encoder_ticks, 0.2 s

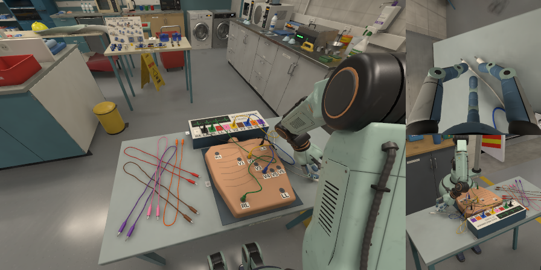R joints 26 22 113 -48 58 -44, 264 -336 43, -44 -55 -71, 44 56 -70, 23, tips 0 -20 147, 17 10 147, -17 10 146. Torso joints 186. Base. Head -13 46. Camera 56 192 587, 68 -16 -72, -22 -97 0
2349,2293,3339,1503,2704,1550,23,0,-20,147,17,10,147,-17,10,146,186,0,0,2048,1902,2569

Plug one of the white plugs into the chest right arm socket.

2346,2285,3398,1451,2654,1584,23,0,-20,147,17,10,147,-17,10,146,186,0,0,2048,1902,2569
